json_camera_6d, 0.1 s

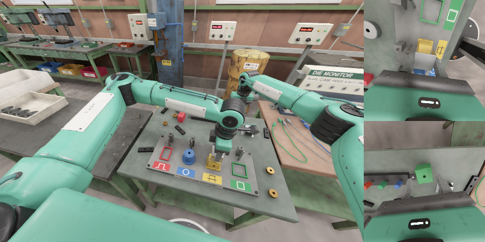R 334 -63 751, 0 72 69, 100 7 -7, 64. L 145 129 497, 0 73 68, -24 66 -71, 50. Base. Camera 557, 0 -73 -69
{"right": {"position": [0.334, -0.063, 0.751], "rotation": [0.098, -0.688, 0.719, 0.995, 0.070, -0.068], "gripper": 0.064}, "left": {"position": [0.145, 0.129, 0.497], "rotation": [0.971, 0.161, -0.178, -0.240, 0.664, -0.709], "gripper": 0.050}, "base": [0.000, 0.000, 0.000]}

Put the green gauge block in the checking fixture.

{"right": {"position": [0.334, -0.061, 0.753], "rotation": [0.093, -0.688, 0.720, 0.996, 0.067, -0.065], "gripper": 0.064}, "left": {"position": [0.145, 0.130, 0.497], "rotation": [0.971, 0.161, -0.178, -0.240, 0.664, -0.709], "gripper": 0.040}, "base": [0.000, 0.000, 0.000]}
